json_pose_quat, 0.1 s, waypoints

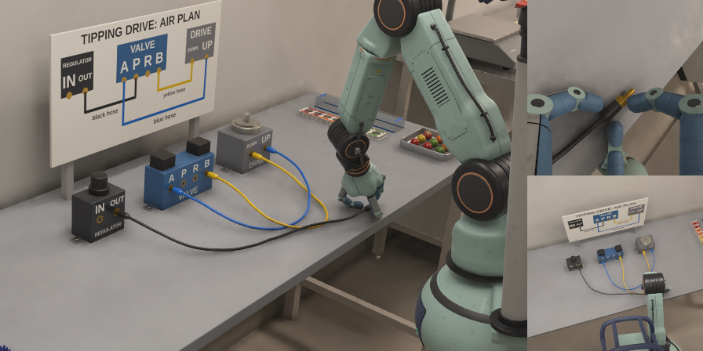R 219 -332 859, -25 -49 -84, -96 2 27, 30, tips 0 -23 133, 20 11 133, -20 12 133. Base. Camera 76 1590 1769, 19 -89 -41, -96 -25 9
{"arm": {"position": [0.219, -0.332, 0.859], "rotation": [0.273, 0.697, -0.659, 0.081], "gripper": 0.030, "thumb": [0.000, -0.023, 0.133], "index": [0.020, 0.011, 0.133], "middle": [-0.020, 0.012, 0.133]}, "base": [0.000, 0.000, 0.000]}

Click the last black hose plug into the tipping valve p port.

{"arm": {"position": [0.219, -0.332, 0.858], "rotation": [0.273, 0.698, -0.657, 0.081], "gripper": 0.031, "thumb": [0.000, -0.024, 0.133], "index": [0.019, 0.012, 0.132], "middle": [-0.020, 0.011, 0.132]}, "base": [-0.001, 0.000, 0.000]}
